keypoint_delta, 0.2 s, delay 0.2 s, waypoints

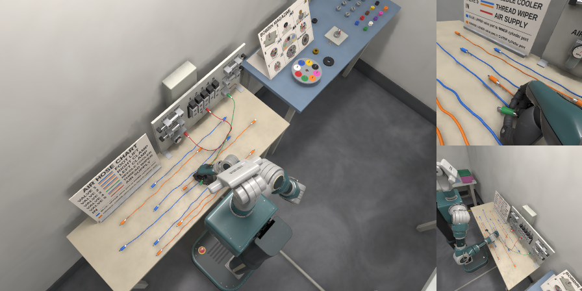R -12 1705 506, -18 90 -41, -92 0 40, 2, tips 18 35 106, 18 61 106, 6 44 74, -10 41 66, -21 39 59. Base. Camera 1702, 4 92 39, 100 -4 0

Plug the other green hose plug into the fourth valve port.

R501503498497500501506500497t501512493i502487495m500500497r500500497l500500497 B500500500
